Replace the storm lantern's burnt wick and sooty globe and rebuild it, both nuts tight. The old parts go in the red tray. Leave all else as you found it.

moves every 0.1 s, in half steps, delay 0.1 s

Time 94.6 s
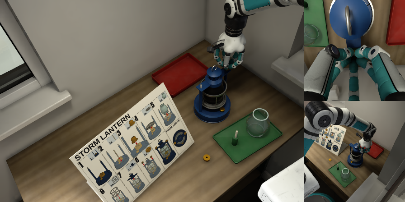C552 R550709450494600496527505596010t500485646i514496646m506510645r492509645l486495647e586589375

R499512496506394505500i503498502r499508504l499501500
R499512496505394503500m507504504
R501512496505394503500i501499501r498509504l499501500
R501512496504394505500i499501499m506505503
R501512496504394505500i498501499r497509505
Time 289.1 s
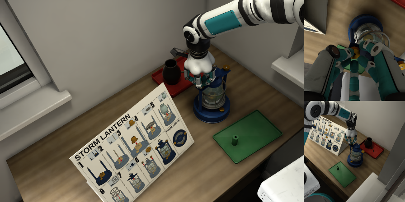C552 R522708429506600504598494519013t500485647i525492651m509512647r491512646l486495647e574586364

R504500499495396497500i493502497
R502500499495398497500
R502500499494398495500
R504500499494396495500
R504498499494396495500
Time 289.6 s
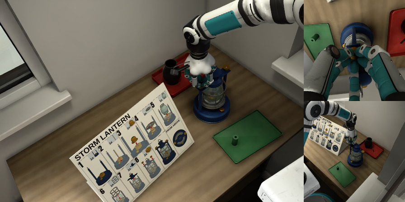C552 R522708429506600504539494592013t500485647i515495647m509512647r491512646l486495647e573586364

R504498499494398495500
R502498499493398496500
R502498499493396496500
R502498501494396495500
R504498499494398495500
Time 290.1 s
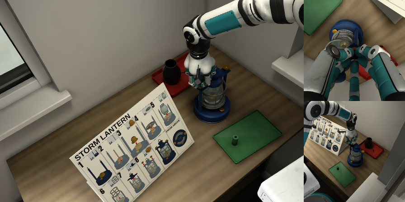C552 R522708429506600504445500584013t500485647i515495647m509512647r491512646l486495647e573586364

R504498499495398497500
R502498499495396497500
R502498499494396495500
R502500499494396495500
R504500499494398495500
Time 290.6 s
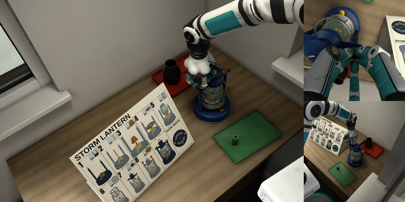C552 R522708429506600504400506501013t500485647i515495647m509512647r491512646l486495647e574586364

R504498499494398495500
R502498499494396495500
R502498499494396495500
R504498499494398495500
R504500499495398497500
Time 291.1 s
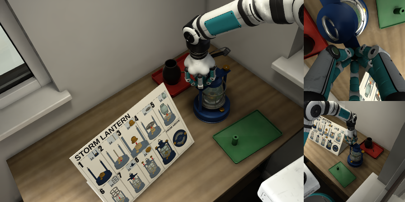C552 R522708429506600504443507418013t500485647i515495647m509512647r491512646l486495647e573586364

R504502499493396498500
R502506499497442497500
R502512499502526501500
R503518497505584503500
R506516498506604505500l497499501
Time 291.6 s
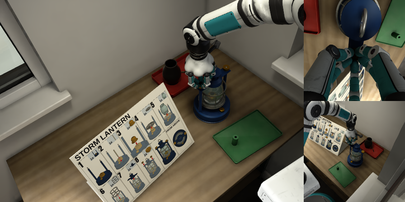C552 R522709429505600505483505402014t500485647i515495647m510512647r491512646l488496645e573586364

R504516499506606505500l497498502
R504514501503606503500m497503500l496497502
R504514501503606503500m497504500l496497503
R504514501506606505500i500501499m496504500l496496503
R506514498506606505500i500501500m496504501l495496504
